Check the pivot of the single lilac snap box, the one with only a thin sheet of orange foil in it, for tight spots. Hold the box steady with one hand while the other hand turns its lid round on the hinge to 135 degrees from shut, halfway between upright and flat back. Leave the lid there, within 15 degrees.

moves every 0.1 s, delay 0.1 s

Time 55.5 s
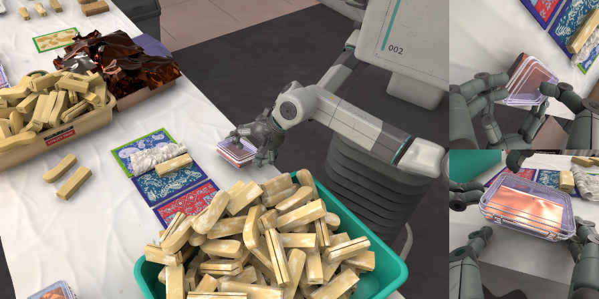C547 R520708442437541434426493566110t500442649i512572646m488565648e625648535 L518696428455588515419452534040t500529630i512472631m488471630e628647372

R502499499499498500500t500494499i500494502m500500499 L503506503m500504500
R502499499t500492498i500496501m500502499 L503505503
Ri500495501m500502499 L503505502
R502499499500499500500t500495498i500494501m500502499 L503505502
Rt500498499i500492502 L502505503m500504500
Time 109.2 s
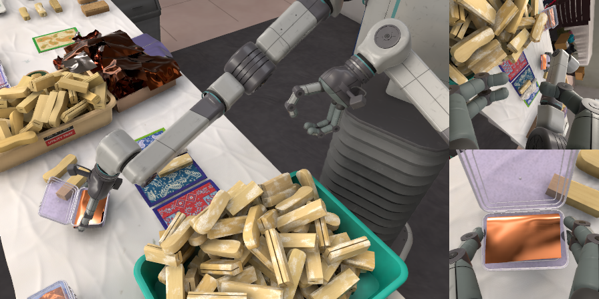C547 R413703389449586497494499600114t500433646i512564647m488564647e519634446 L542636395431567473429429504040t500529630i512472631m488472631e642632346

R503503501
R503503501500500500500
R503502501
R503500501
R503499502
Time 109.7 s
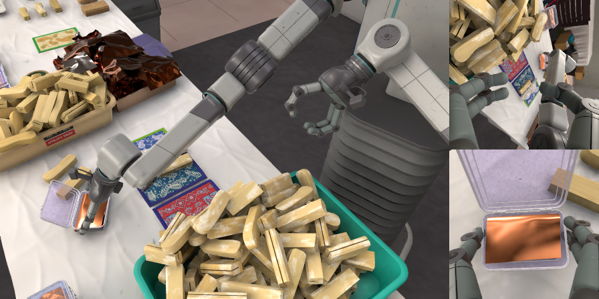C547 R412706388449586497494500600114t500433646i512564647m488564647e520630442 L542636395431567473429429504040t500529630i512472631m488472631e642632346

hold
R504498502
hold
hold
Rt500508502i500494501m500494501
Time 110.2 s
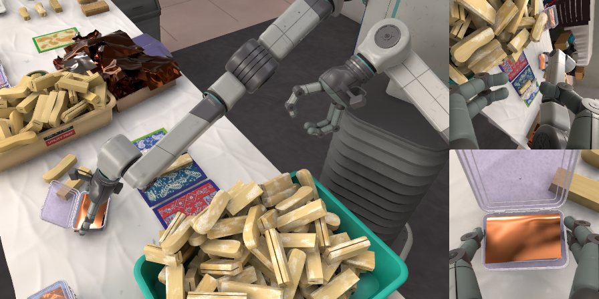C547 R412706388449586497494500600114t500433645i512564647m488564646e520630441 L542636395431567473429429504040t500529630i512472631m488472631e642632346

Rt500501500i500500501m500501500
Rt500499500i500501500
Rt500498500i500502500m500502500
Rt500498500i500502500m500502500
R503497502t500498500i500503500m500502500
Rt500494500i500507500m500507500
hold
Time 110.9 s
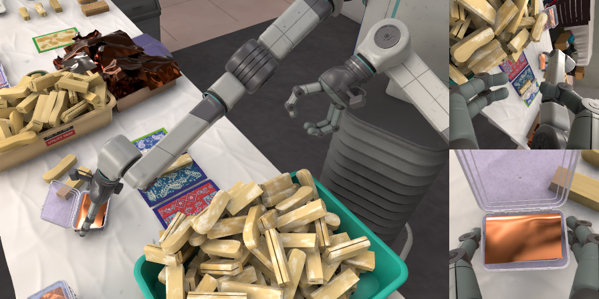C547 R412707389449586497494500600122t500430645i512568647m488568646e520630441 L542636395431567473429429504040t500529630i512472631m488472631e642632346

hold
hold
hold
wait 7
R502496502e501493494
R502495502e502481485
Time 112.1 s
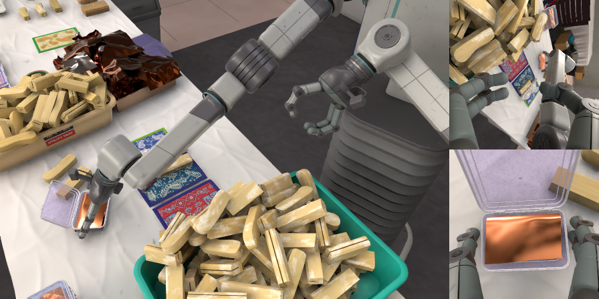C547 R412707389449586497494500600126t500424645i512574647m488574646e520629440 L542636395431567473429429504040t500529630i512472631m488472631e642632346

R507495497500499500500e503485486
R509492496e503506501
R506486503500500500500e504526513
R501477509e505527514
R503471507500501501500
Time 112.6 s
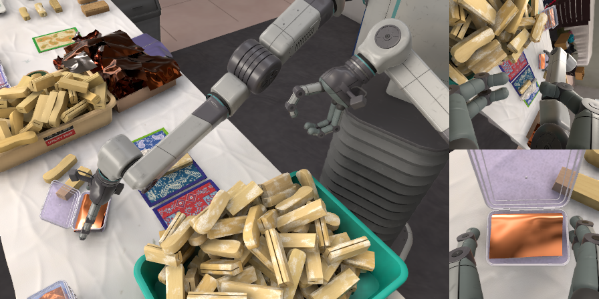C547 R413703388449586497494500600126t500424645i512574647m488574646e522633441 L542636395431567473429429504040t500529630i512472631m488472631e642632346

R507466504
R513463503
R518460504
R523462507
R527465509
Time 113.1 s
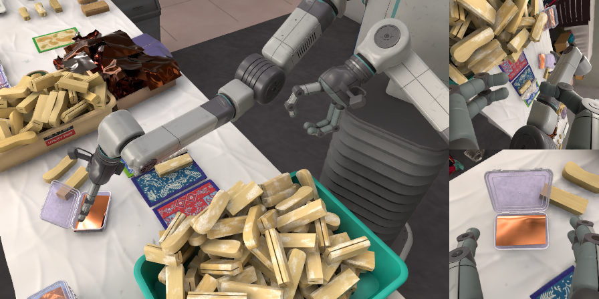C547 R418685390448585497494500600126t500424645i512574647m488574646e528646446 L542636395431567474429429504040t500529630i512472631m488472631e642632346

R531470511
R535474512
R537479514
R539482514
R536486513e518517508
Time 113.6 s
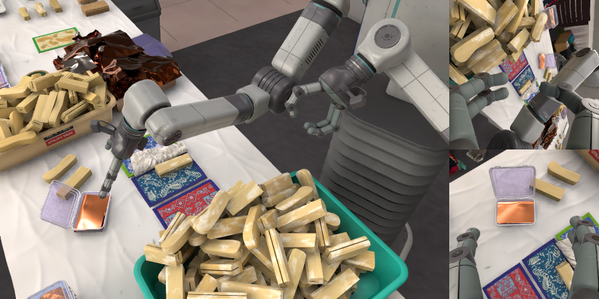C547 R435672397448585497494500600126t500424645i512574647m488574646e540658451 L542636395431568473429429504040t500529630i512472631m488472631e642632346

R532489512e515513508
R525492509e511509505
R517494506
R511497503
hold
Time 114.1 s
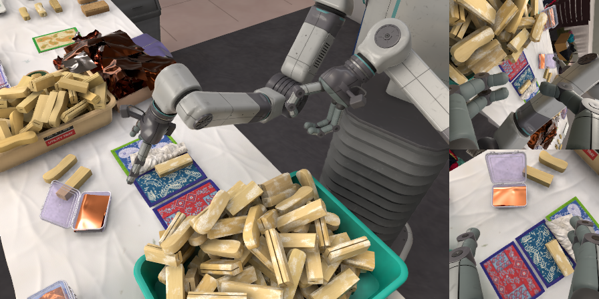C547 R448669402448585497494500600126t500424645i512574647m488574646e546663454 L542636395431567473429429504040t500529630i512472631m488472631e642632346

hold
hold
R501498501
hold
hold
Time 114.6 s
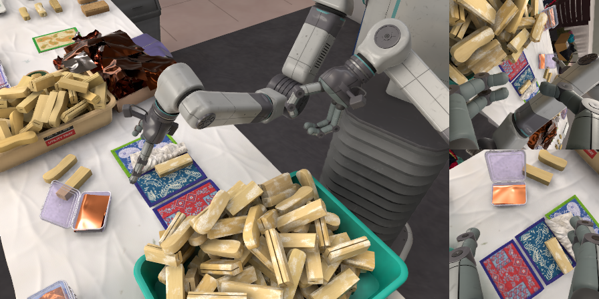C547 R449668402448586497494500600126t500424645i512574647m488574646e546663454 L542636395431567473429429504040t500529630i512472631m488472631e642632346

hold
hold
hold
hold
hold
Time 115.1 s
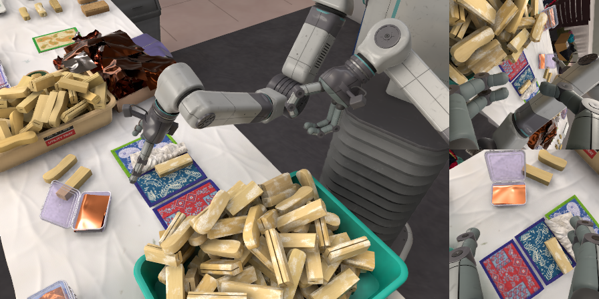C547 R449668402448586497494500600126t500424645i512574647m488574646e546663454 L542636395431567473429429504040t500529630i512472631m488472631e642632346

done
